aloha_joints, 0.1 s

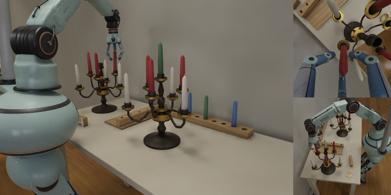R joints -29 41 68 -3 67 -83, 544 292 1045, 1 -1 -100, -39 92 -1, 40, tips 0 -29 146, 24 14 147, -24 14 147. Torso joints 313. Base. Camera -286 -898 1172, 65 71 -26, 73 -68 -3
[-0.499, 0.718, 1.184, -0.054, 1.164, -1.455, 0.28, 0.000, -0.029, 0.146, 0.024, 0.014, 0.147, -0.024, 0.014, 0.147, 0.313, 0.000, 0.000, 0.000]

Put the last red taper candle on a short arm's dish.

[-0.500, 0.699, 1.147, -0.052, 1.220, -1.457, 0.29, 0.000, -0.028, 0.146, 0.025, 0.014, 0.146, -0.024, 0.014, 0.146, 0.313, 0.000, 0.000, 0.000]
